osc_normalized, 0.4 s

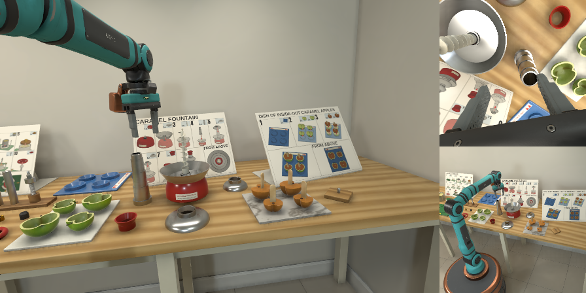R 576 205 241, 0 0 -100, -99 16 0, 69. Base. Camera 34 -339 337, 87 44 -21, 44 -89 -6

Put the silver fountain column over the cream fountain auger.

[-0.127, 0.140, -0.191, 0.002, -0.004, -0.015, -0.25, 0.000, 0.000, 0.000]
